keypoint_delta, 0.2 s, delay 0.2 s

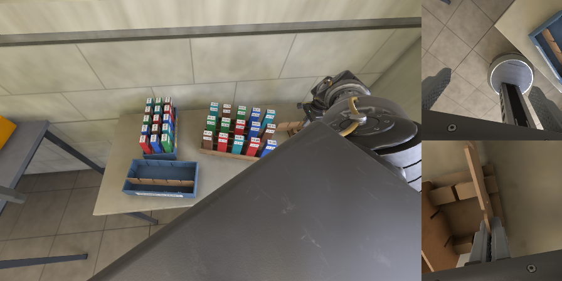R 536 733 584, 0 100 0, -9 0 100, 3. L -488 381 55, 0 100 0, 82 0 57, 110. Base. Head -35 57. Camera 1619, 0 84 54, 100 0 0

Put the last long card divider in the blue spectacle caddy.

R500481500501500505502500496 L500500500
